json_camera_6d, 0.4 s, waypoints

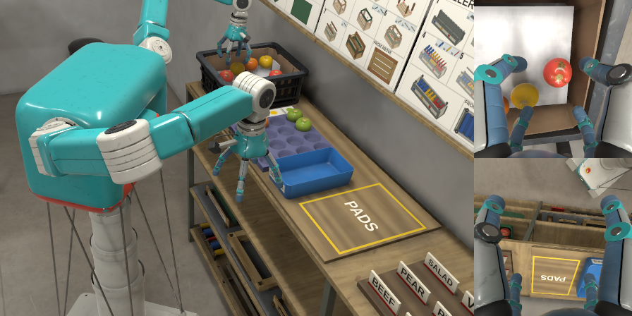R 24 43 1213, -4 82 57, 25 -54 80, 126, tips 0 -73 123, 72 0 123, 0 72 123, -72 0 123. L -14 -363 1976, -14 84 53, -37 45 -81, 80, tips 0 47 123, 46 0 123, 0 -46 123, -46 0 123. Base. Camera 1011, 4 -82 -57
{"right": {"position": [0.024, 0.043, 1.213], "rotation": [-0.967, -0.178, 0.181, 0.250, -0.545, 0.801], "gripper": 0.126, "thumb": [0.000, -0.073, 0.123], "index": [0.072, 0.000, 0.123], "middle": [0.000, 0.072, 0.123], "ring": [-0.072, 0.000, 0.123]}, "left": {"position": [-0.014, -0.363, 1.976], "rotation": [0.919, 0.308, -0.248, -0.370, 0.453, -0.811], "gripper": 0.080, "thumb": [0.000, 0.047, 0.123], "index": [0.046, 0.000, 0.123], "middle": [0.000, -0.046, 0.123], "ring": [-0.046, 0.000, 0.123]}, "base": [0.000, 0.000, 0.000]}

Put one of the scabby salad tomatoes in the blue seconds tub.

{"right": {"position": [0.024, 0.043, 1.213], "rotation": [-0.967, -0.177, 0.181, 0.250, -0.545, 0.801], "gripper": 0.126, "thumb": [0.000, -0.073, 0.123], "index": [0.072, 0.000, 0.123], "middle": [0.000, 0.072, 0.123], "ring": [-0.072, 0.000, 0.123]}, "left": {"position": [-0.032, -0.352, 1.999], "rotation": [0.918, 0.311, -0.246, -0.371, 0.454, -0.810], "gripper": 0.080, "thumb": [0.000, 0.046, 0.123], "index": [0.047, 0.000, 0.123], "middle": [0.000, -0.046, 0.123], "ring": [-0.046, 0.000, 0.123]}, "base": [0.000, 0.000, 0.000]}
